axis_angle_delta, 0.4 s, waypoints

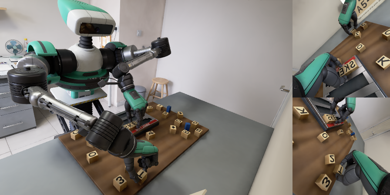R 690 -159 34, 25 6 -97, -19 98 1, 13, tips 15 26 124, 15 66 125, 6 43 70, -10 40 62, -21 39 57. L 502 -19 53, 2 5 -100, -100 -2 -2, 16, tips 15 -27 124, 15 -71 125, 7 -45 63, -10 -42 56, -22 -41 51. Base. Camera 910 -423 429, -60 68 -41, 71 69 10

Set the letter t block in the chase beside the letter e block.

right position: -0.1 0.1 0.2; rotation: -0.29 0.13 0.95 0.8; gripper: 0.1; thumb: 0.2 1.8 -0.5; index: 0.2 -1.6 -0.5; middle: 0.0 0.0 -0.4; ring: 0.0 0.0 -0.4; little: 0.0 0.0 -0.3
left position: 0.1 0.3 0.2; rotation: -0.02 -0.11 -0.99 0.5; gripper: 1.8; thumb: 0.0 0.3 0.0; index: 0.0 -0.1 0.0; middle: 0.0 0.0 0.3; ring: 0.0 0.0 0.1; little: 0.1 0.1 0.1
base: 0.0 0.0 0.0
